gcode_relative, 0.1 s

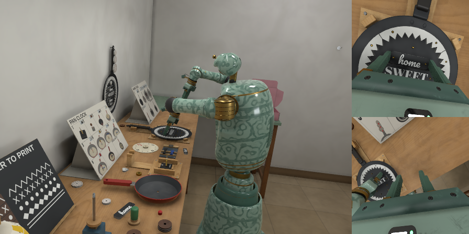R 501 -346 217, 34 -3 -94, -10 -99 0, 44. L 531 -104 24, 35 9 -93, 25 -97 0, 99. Base. Camera -120 1523 631, 33 -90 -28, -93 -36 8

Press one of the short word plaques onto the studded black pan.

T2 G91 G1 X-0.9 Y0.0 Z3.9 A0.0 B0.0 C0.0 S88.8
